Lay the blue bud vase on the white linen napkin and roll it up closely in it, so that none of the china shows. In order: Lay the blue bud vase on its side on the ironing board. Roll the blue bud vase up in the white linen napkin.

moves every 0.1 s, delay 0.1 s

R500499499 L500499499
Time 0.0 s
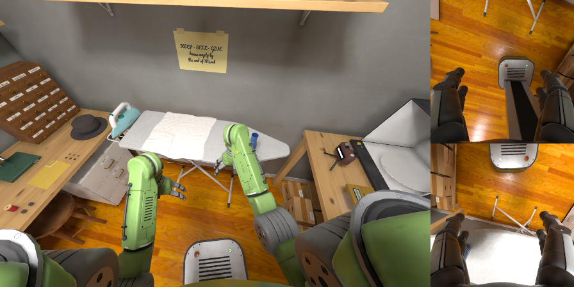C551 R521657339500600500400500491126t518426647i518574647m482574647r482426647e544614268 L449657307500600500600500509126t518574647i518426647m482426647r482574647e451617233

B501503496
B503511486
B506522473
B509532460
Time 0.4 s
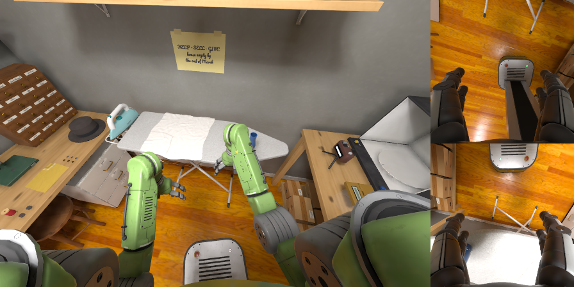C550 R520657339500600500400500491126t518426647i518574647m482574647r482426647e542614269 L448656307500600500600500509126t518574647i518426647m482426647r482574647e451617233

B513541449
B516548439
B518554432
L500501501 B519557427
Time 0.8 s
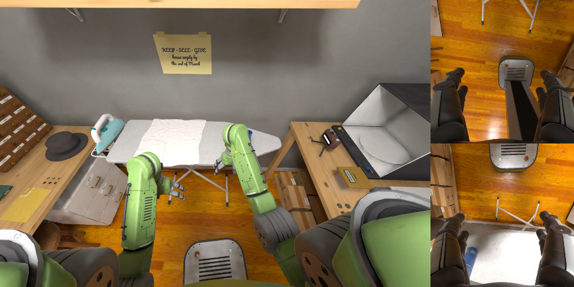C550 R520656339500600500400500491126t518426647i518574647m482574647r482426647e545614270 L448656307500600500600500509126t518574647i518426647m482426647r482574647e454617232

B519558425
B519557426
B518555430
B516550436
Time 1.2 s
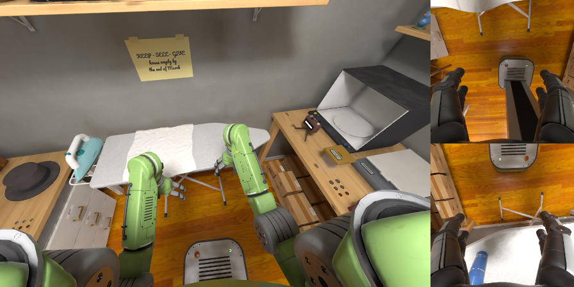C550 R521657339500600500400500491126t518426647i518574647m482574647r482426647e546614269 L449657307500600500600500509126t518574647i518426647m482426647r482574647e455617232

B514543444
B511535454
B508526467
B504516480
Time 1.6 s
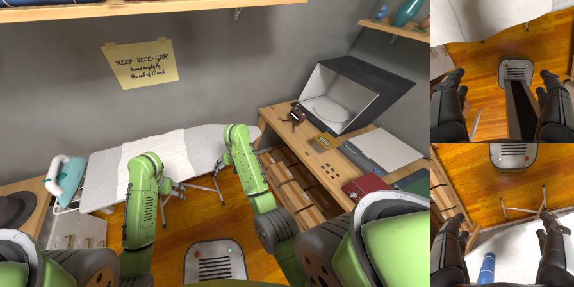C551 R522657339500600500400500491126t518426647i518574647m482574647r482426647e546614268 L450657307501600500600500509126t518574647i518426647m482426647r482574647e455617232

hold
hold
hold
R501500499
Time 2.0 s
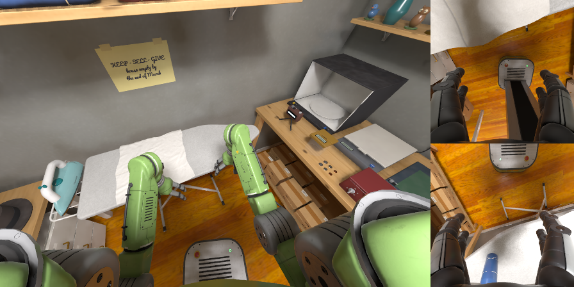C551 R521657339500600500400500491126t518426647i518574647m482574647r482426647e544614268 L449657306500600500600500509126t518574647i518426647m482426647r482574647e452617233

hold
hold
hold
hold
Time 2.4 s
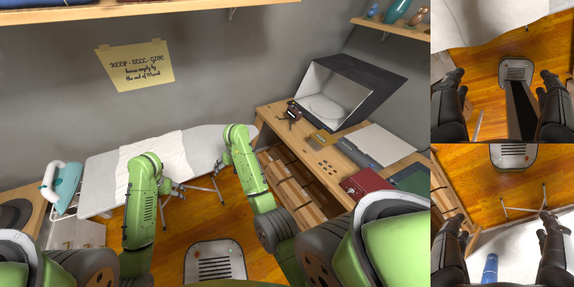C551 R521657339500600500400500491126t518426647i518574647m482574647r482426647e544614268 L449657307500600500600500509126t518574647i518426647m482426647r482574647e452617233

hold
R506498502500501500500 L506497502503500500500t500499500i500501500m500501500r500499500
R511498506500503500500 L511494507506500500500t500493500i500507500m500507500r500493500
R519496512500506500500 L518490514512501500500t500488500i500512500m500512500r500488500
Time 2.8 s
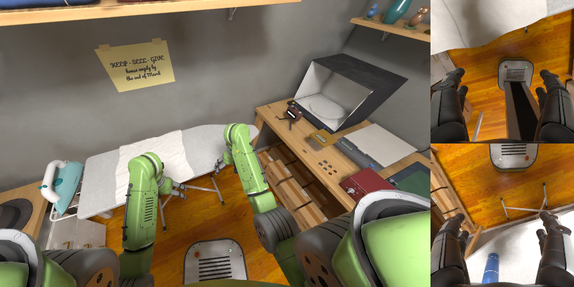C551 R522656340500600500400500492126t518426647i518574647m482574647r482426647e543614269 L450656308500600503600500509126t518573647i518427647m482427647r482573647e451618233

R527495517500509500500 L525487520517502500500t500489500i500511500m500511500r500489500
R535494521500512500500 L533485525522502500500t500492500i500506500m500506500r500494500
R541494522500513500500 L539484528525501501500t500495502i500512502m500512502r500489502
R545495520501514500500 L541484530526501501500t500505500i500501500m500501500r500499500
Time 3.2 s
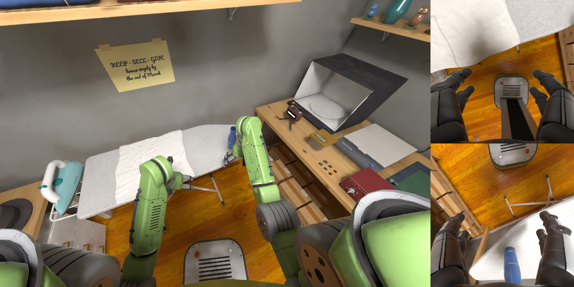C551 R535655348500600499400500507126t518426647i518574647m482574647r482426647e545612274 L462651318500596529600498507105t518560647i518439647m482439647r482561647e450625232

R547496517501514500500 L542486531527502500500t500502499i500501499m500501499r500499499
R547497512501514499500 L542490531527502500500t500499499
R548499509500514499500 L542493531528502500500t500493500i500508500m500508500r500492500
R549501504500513499500 L542497532528502501500t500480501i500527500m500527500r500472500
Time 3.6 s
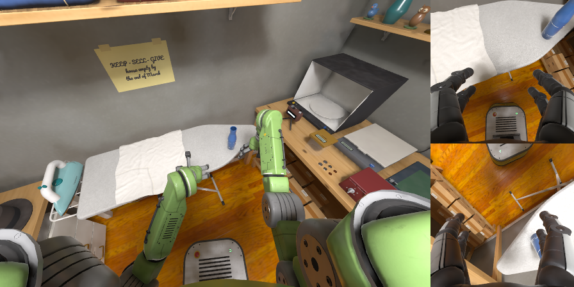C551 R555653355499600500404500527126t518426647i518574647m482574647r482426647e550611280 L480645333499578563600498504103t518560647i518442647m482442647r482558647e447634234

R549502501501513499500 L542502533528502501500t500499500i500499500m500499500r500501500
R549503497501513499500e515499502 L542506533528502501500m500491499e500509503
R548505494500513500500e508497500 L541510532527502501500r500516499e508511512
R543504493500511500500e514501501 L541513532524501502500i500493499m500493499e506508508
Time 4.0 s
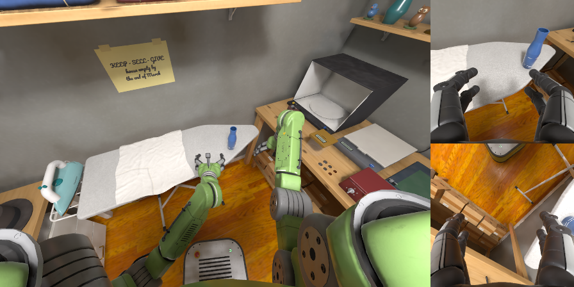C551 R576655355499600500411500546126t518426647i518574647m482574647r482426647e557612282 L498646348500546589600498501095t518557647i518446647m482446647r482554647e448639237

R536504493500509499500 L541516532520501502500
R526502495500507499500 L541518533513501501500
R515502496500504499500 L538520532508501501500
R506500498 L533518529
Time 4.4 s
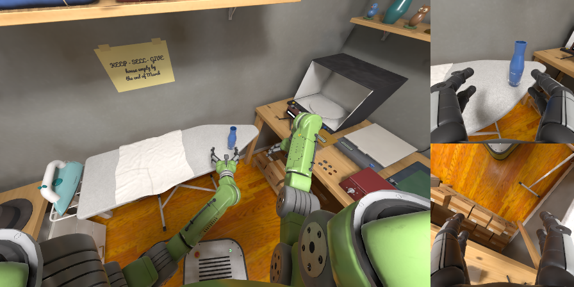C551 R590657353499600500418500557126t518426647i518574647m482574647r482426647e562612283 L516651362500523597600500500100t518558647i518442647m482442647r482558647e457641247

L527516525
R499499498500500500500 L518511517500500500500
L510507510
L504503504
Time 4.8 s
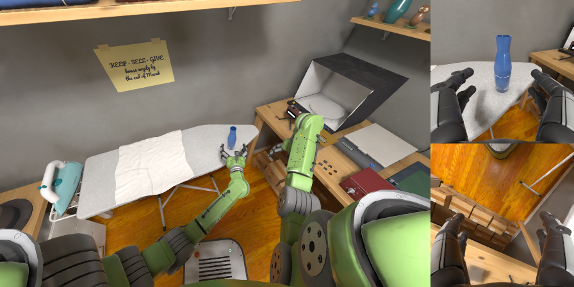C551 R591657352500600500418500557126t518426647i518574647m482574647r482426647e562612283 L527657371500521598600500500100t518558647i518442647m482442647r482558647e469639257

Re500499501 L500501501e501503502
hold
hold
hold
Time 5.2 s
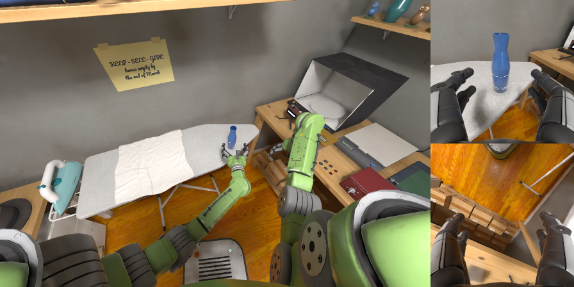C551 R591656352500600500418500557126t518426647i518574647m482574647r482426647e562611283 L528657372500521598600500500100t518558647i518442647m482442647r482558647e471639259

hold
R498499499 L498499499
R498498498 L498499498
L498499498
hold
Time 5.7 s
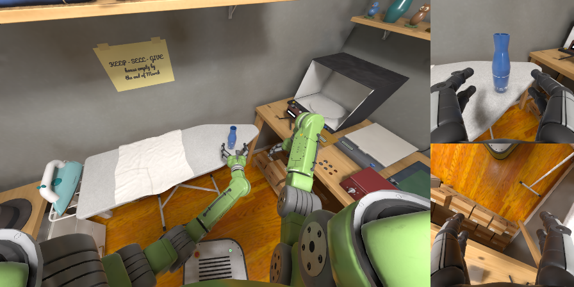C551 R591656352500600500418500557126t518426647i518574647m482574647r482426647e562611283 L528657372500521598600500500100t518558647i518442647m482442647r482558647e470639259

hold
hold
L499501502t500494500i500505500m500505500r500495500
L499504506
L498508511i500505500m500505500r500495500
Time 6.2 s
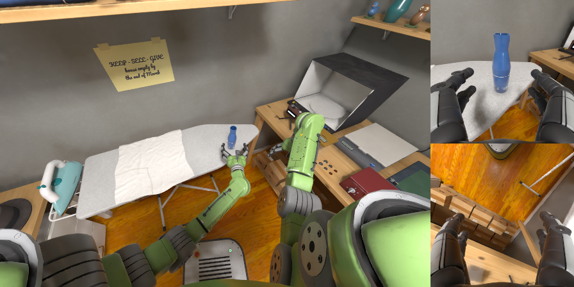C551 R591656352500600500418500557126t518426647i518574647m482574647r482426647e562611283 L527657373500521598600500500099t518557647i518443647m482443647r482558647e471639259

L498511516i500505500m500505500r500495500
L498513520i500505500m500505500r500495500
L499513522t500499500i500505500m500505500r500495500
L499512521t500498500i500505500m500505500r500495500
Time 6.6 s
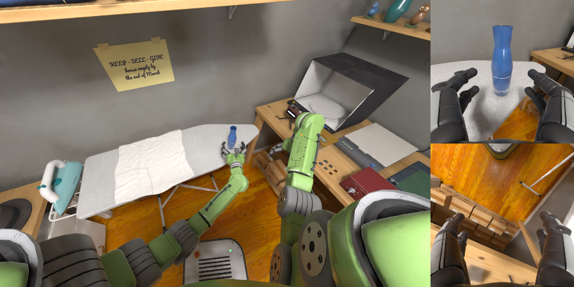C551 R591656352500600500418500557126t518426647i518574647m482574647r482426647e562611283 L527662380500521598600500500087t518552647i518449647m482449646r482551647e473638264

L498510519t500497500i500505500m500505500r500495500
L499507516t500496500i500505500m500505500r500495500
L499505514t500496500i500505500m500505500r500495500
L499503509t500496500i500505500m500505500r500495500
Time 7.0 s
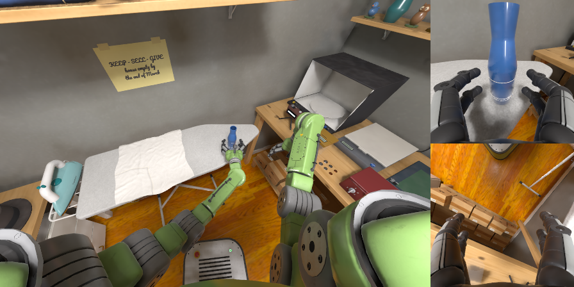C551 R591656352500600500418500557126t518426647i518574647m482574647r482426647e562611282 L527667388500521598600500500079t518549647i518455647m482455646r482545647e477635271

L499502505t500496500i500505500m500505500r500495500
Li500505500m500505500r500495500
Lt500496500i500505500m500505500r500495500
Lt500496500i500505500m500505500r500495500
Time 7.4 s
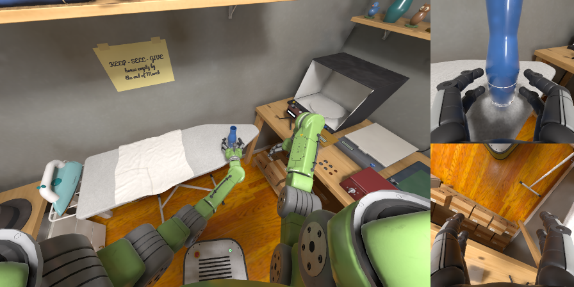C551 R591656352500600500418500557126t518426647i518574647m482574647r482426647e562611282 L527668392500521598600500500068t518545647i518460647m482460646r482540647e479633274

L499499499t500496500i500505500m500505500r500495500
Lt500495500i500505500m500505500r500495500
Lt500495500i500505500m500505500r500495500
Lt500495500i500505500m500505500r500499500
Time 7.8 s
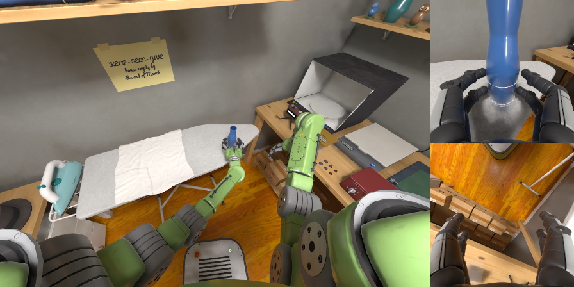C551 R591656352500600500418500557126t518426647i518574647m482574647r482426647e562611282 L527668392500521598600500500058t518540647i518466647m482466647r482534647e479633274

Lt500495500i500499500m500499500
Lt500495500i500499500m500499500
Lt500496499i500507499m500507499r500493499
L499495499t500488497i500522495m500522495r500480496
L499490499t500479494i500534489m500534489r500469490
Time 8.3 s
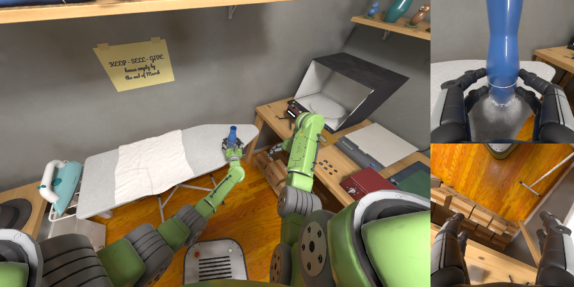C551 R591656352500600500418500557126t518426647i518574647m482574647r482426647e562611282 L527668392500521598600500500052t518534647i518466647m482466647r482534647e479633274

L499483499t500476493i500535487m500535487r500466488
L499480498m500533488r500466488
L499481498
L500486499i500533488
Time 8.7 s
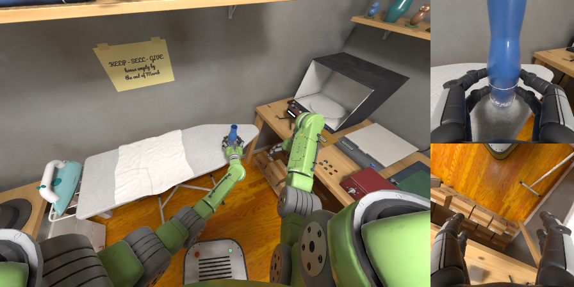C551 R591656352500600500418500557126t518426647i518574647m482574647r482426647e562611282 L527663392500521598600500500048t518533646i518470646m482470646r482533646e478633272

L499493499
hold
L499499499501500500500
hold
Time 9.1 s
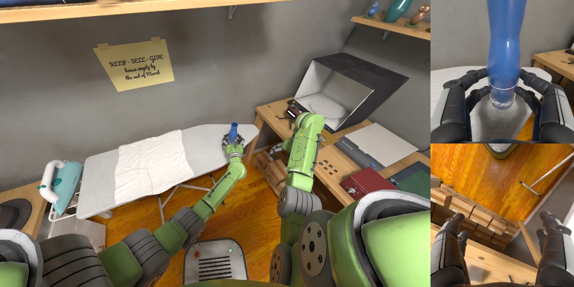C551 R591656352500600500418500557126t518426647i518574647m482574647r482426647e562611282 L527660392500521598600500500048t518533646i518470646m482470646r482533646e477633272

hold
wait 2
L499498499
L499497499
hold
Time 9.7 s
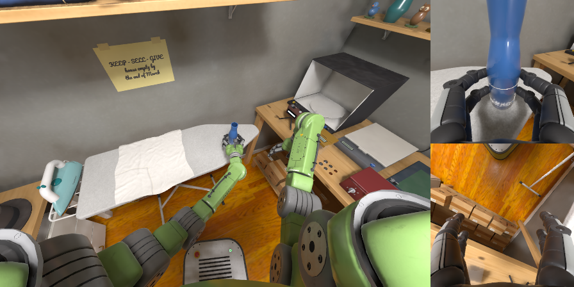C551 R591656352500600500418500557126t518426647i518574647m482574647r482426647e562611282 L527660392500521598600500500048t518533646i518470646m482470646r482533646e477633272

hold
L499499498
hold
L496498498499500499500
L491497497496500499500
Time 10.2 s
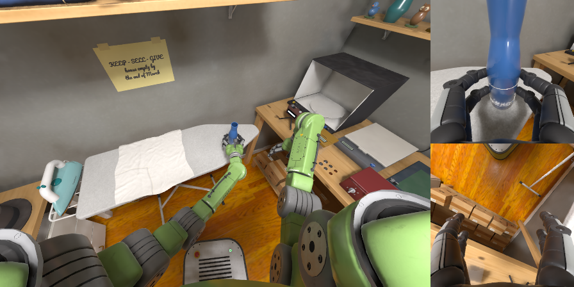C551 R591656352500600500418500557126t518426647i518574647m482574647r482426647e562611282 L527659392500521598600500500048t518533646i518470646m482470646r482533646e477633272

L482495494493500498500
L471491492489500497500
L461490489484500496500
L454488488481499495500
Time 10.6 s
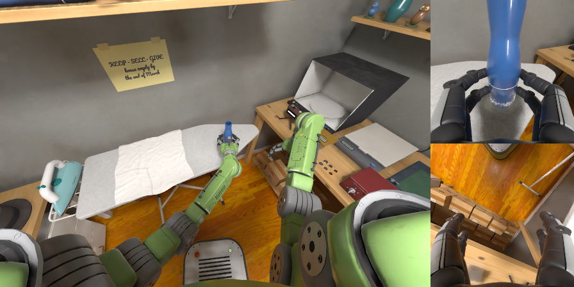C551 R591656352499600500418500557126t518426647i518574647m482574647r482426647e562611282 L517657389501534594600497500048t518533646i518470646m482470646r482533646e472635268

L451488487479499494500
L450489487478499495500
L450491487478498495500
L450493487478497495500
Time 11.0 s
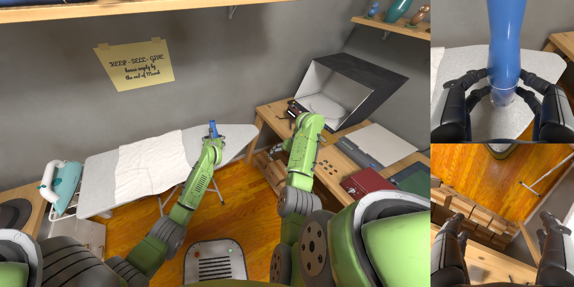C551 R591656352499600500418500557126t518426647i518574647m482574647r482426647e563611282 L497654384504561579599489503048t518533646i518470646m482470646r482533646e463633265

L449495488477497496500
L448496488477497497500
L448497487477497497500
L448500487477496497500
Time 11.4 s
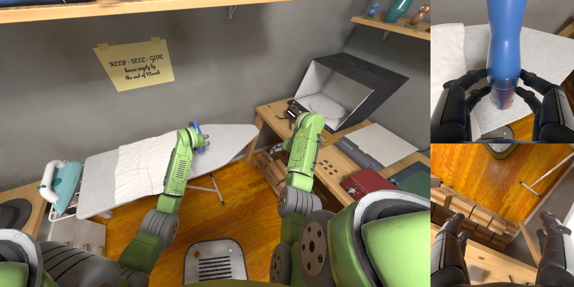C551 R591656352499600500418500557126t518426647i518574647m482574647r482426647e563611282 L476653378507583556598485510048t518533646i518470646m482470646r482533646e458627270

L449502488478495497500
L449504488477495498500
L448505487477496499500
L448506488477496499500
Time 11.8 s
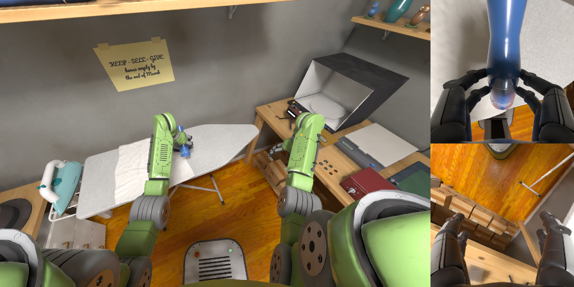C551 R591656352500600500418500557126t518426647i518574647m482574647r482426647e563611282 L455655372508596526597486520048t518533646i518470646m482470646r482533646e451619280

L449508488477495500500
L449509488477495501500
L452510488479496501500
L457512489482496501500
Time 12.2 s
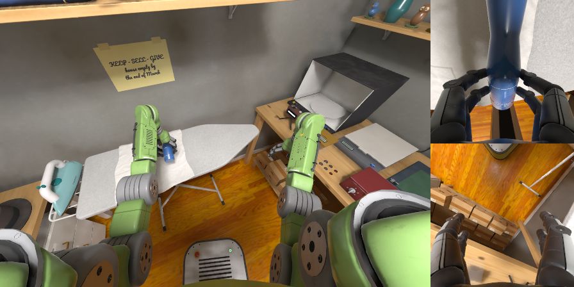C551 R591656352500600500418500557126t518426647i518574647m482574647r482426647e563611282 L434659367509599494595493529048t518533646i518470646m482470646r482533646e443607293

L464515490487497501500
L472517491492498501500
L481519493496499501500
L489518495
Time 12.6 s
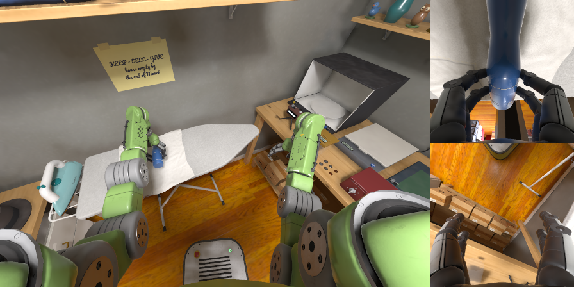C551 R591656351500600500418500557126t518426647i518574647m482574647r482426647e563611282 L420666362509597476594499534048t518533646i518470646m482470646r482533646e435600302

L494515497
L497511498
L499507498
L500504499
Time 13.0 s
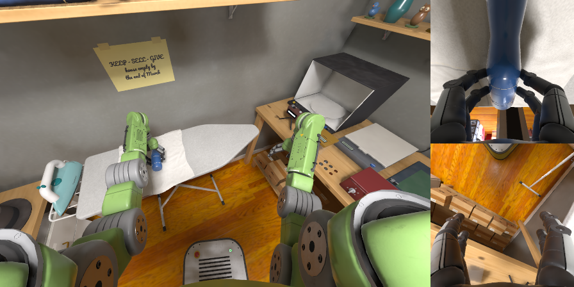C551 R591656352500600500418500557126t518426647i518574647m482574647r482426647e563611282 L417673362509597476594500534048t518533646i518470646m482470646r482533646e433603303

L500502499
hold
hold
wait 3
L501499498
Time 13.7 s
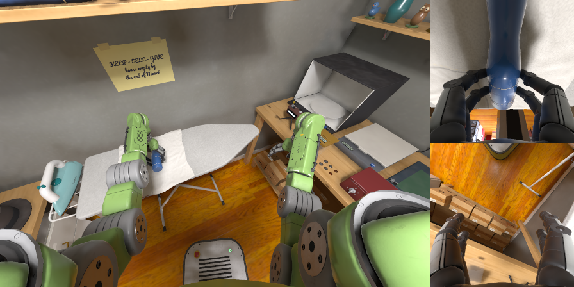C551 R591656352500600500418500557126t518426647i518574647m482574647r482426647e563611282 L417674362508597476594500534048t518533646i518470646m482470646r482533646e433604303

hold
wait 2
Lt500488498i500517496m500517496r500482496
Lt500501500i500501500m500501500r500499500
Li500499500m500499500r500501500
